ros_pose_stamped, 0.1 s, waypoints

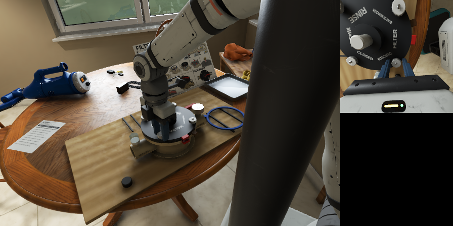R 133 463 129, -1 0 -100, -28 -96 0, 34. Base. Camera -214 145 529, 64 51 -57, 56 -82 -10
pose: {position: {x: 0.1334, y: 0.4626, z: 0.1291}, orientation: {x: -0.990, y: 0.142, z: 0.006, w: 0.000}}
gripper: {position: 0.0337}
base: {forward: 0.0000, left: 0.0000, turn_left: 0.000}

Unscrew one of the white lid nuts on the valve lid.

pose: {position: {x: 0.1329, y: 0.4628, z: 0.1292}, orientation: {x: -0.830, y: 0.557, z: 0.003, w: -0.001}}
